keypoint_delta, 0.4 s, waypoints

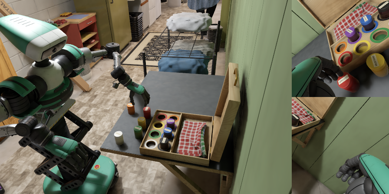R -307 636 562, 14 99 -2, 97 -14 -19, 35, tips 15 22 124, 21 71 125, 4 72 125, -13 72 122, -27 73 109. L -96 736 1060, 2 100 0, -97 2 24, 58, tips 15 -10 125, 21 -83 126, 4 -83 126, -13 -84 122, -27 -86 109. Base. Camera 837, -4 55 84, 100 8 0

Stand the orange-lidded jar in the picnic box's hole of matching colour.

R500501500t500500500i500500500r500499500l500500500 L449509542494500500503501502t500500500i500500500r500500500l500500500 B500500500
